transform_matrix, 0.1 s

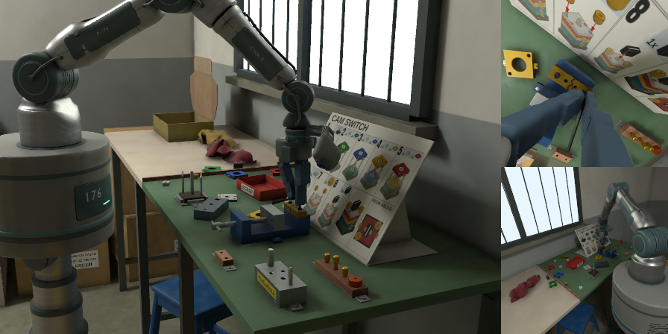R 678 116 92, 5 -3 -100, 90 -43 6, 4. Base. Camera 1056 -1119 509, -37 90 -25, 92 38 1
matrix: 0.436 0.898 0.052 0.678 0.900 -0.435 -0.033 0.116 -0.007 0.061 -0.998 0.092; gripper: 0.004
base: 0.000 0.000 0.000

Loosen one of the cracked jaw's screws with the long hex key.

matrix: 0.173 0.983 0.058 0.679 0.985 -0.172 -0.015 0.117 -0.005 0.060 -0.998 0.092; gripper: 0.000
